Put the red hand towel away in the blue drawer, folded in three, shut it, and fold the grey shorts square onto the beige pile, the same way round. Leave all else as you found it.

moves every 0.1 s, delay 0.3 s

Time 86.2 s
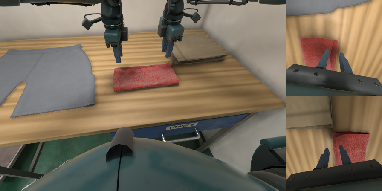C550 R526569371498600508531508405032e579505314 L476568362499600508503492600032e433503298 E492550

R502519470495495499500 L507517474494505499500
R502517479497497499500 L506516482
R502515489 L503515491499501500500
R501515494 L500515495
R500515495 L500515496
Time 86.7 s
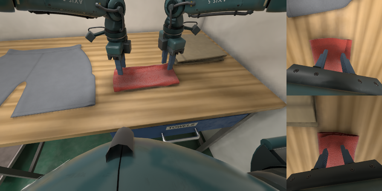C550 R527578357500600501539500408040e584507312 L480577350500600500511500599040e430503297 E492550

R500510497 L500510497
R501505499 L500505499
R501503500 L500503500
R500504500 L500504500
R500504500 L500504500
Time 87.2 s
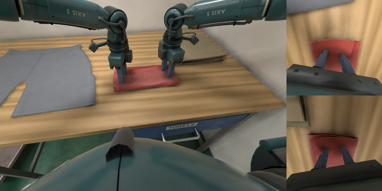C550 R527584355500600500540500408040e585509313 L480583348500600500511500599040e430504298 E492550

R500504500 L500504500
hold
hold
hold
R501503493 L501503492
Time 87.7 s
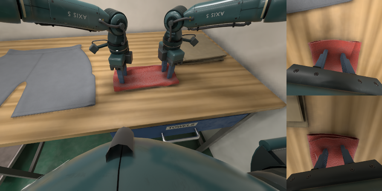C550 R527585355500600501540500408040e585509313 L480584349500600501511499599040e430505298 E492550

R502503485 L502502485
R503502481499500500500 L502502481
R503502481 L502502481
R503502482 L502502481
R503502481 L503502482
R503502481 L503502482
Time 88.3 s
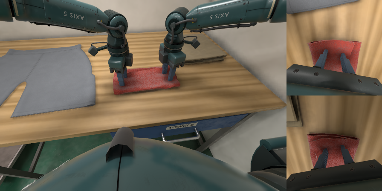C550 R528585350500600500540500408040e589508311 L481584343500600501511499599040e428502296 E492550

R503502482 L502502481
R503502481 L502501481
R503502481e506495494 L503501481
R502502482 L503502481
R502502481 L502501482
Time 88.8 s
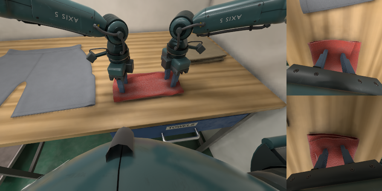C550 R529585339500600500540500408040e594507308 L482584332500600501511499599040e426498294 E492550

R503502481 L502501482
R503501481 L503501481
R503501481 L503501481
R503502482 L502501481
R503502482 L502501482
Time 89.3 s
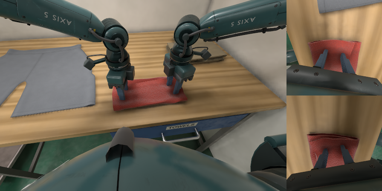C550 R531585330500600500540500408040e597505305 L484584323500600501511499599040e425494291 E492550

R502500483 L503500483
R501495488 L502495489
R501490495500500500497 L500490496499501500503
R500484500 L496484500500507500500
R499480502500500500495 L493480501500513500504
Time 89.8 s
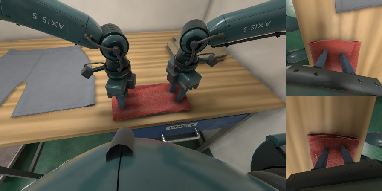C550 R532584321500600500540500408040e600504302 L485583315500600500511500599040e425491289 E492550

R499478502 L491479500500515500500
R500478502499500500497 L492480501500515500503
R500479502e500491494 L492480501500515500500
R499480502 L492481501500514500500
R500488501 L494489501500509500500
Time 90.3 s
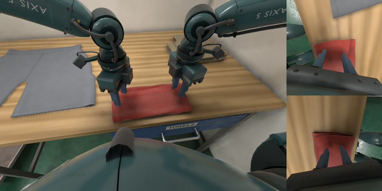C550 R532574322500600500540500408030e601501299 L482573315500600500532500595050e419489285 E492550

R500496501
L500500500
hold
hold
B497503494
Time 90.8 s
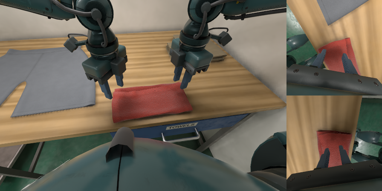C550 R532568322500600500540500408030e601498298 L479568315500600500545500589050e415489283 E492550

B490509482
B483516469
B477522458
B472527448
B467531440
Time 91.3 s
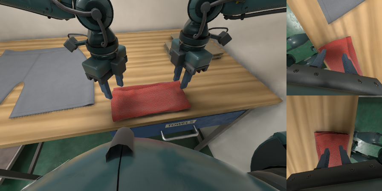C550 R532568322500600499540499408030e601498298 L479568315500600500545500589050e415489283 E492550

B464535434
B462537430
B462538428
B463538429
B465536432
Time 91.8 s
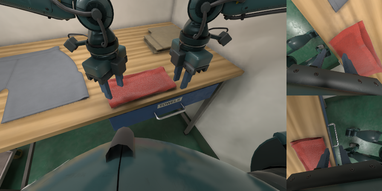C550 R532568322500600500540500408030e600498303 L479568315500600500545500589050e415489283 E492550

B467532438
B471528446
B476523455
B482517466
B488511478
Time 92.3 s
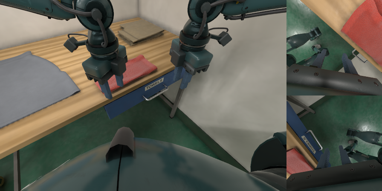C549 R532568323500600500540500408030e601498298 L479568315500600501545500589050e415489283 E492550

B495505490
hold
hold
hold
hold
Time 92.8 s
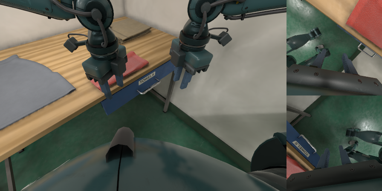C550 R532568322500600500540500408030e601498298 L479568315500600501545500589050e416489283 E492550

hold
hold
E505493
E512485
E514482
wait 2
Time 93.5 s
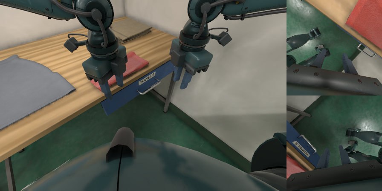C549 R533568322500600500539500408030e601498297 L480568315500600500546500589050e416489284 E493549

hold
hold
hold
hold
hold
R499507506504495502500
